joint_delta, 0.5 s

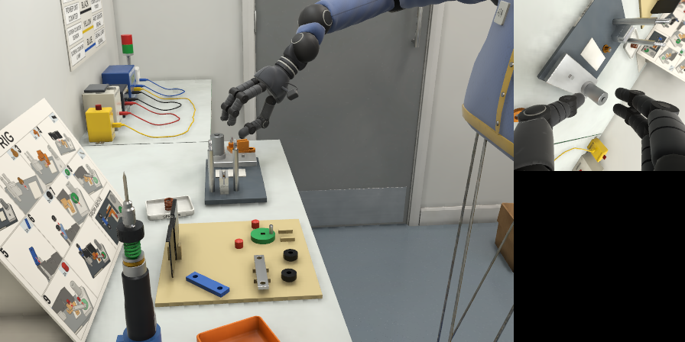R joints 43 80 -59 134 -34 -29 78, 670 -322 119, 66 33 -68, 46 54 71, 50, tips 0 -37 177, 15 36 178, -15 36 178. Torso joints 689. Camera 622 989 520, 0 -93 -38, -100 0 -1

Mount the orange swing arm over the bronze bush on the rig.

R608511395502487498398501t500500500i500500500m500501500 T499
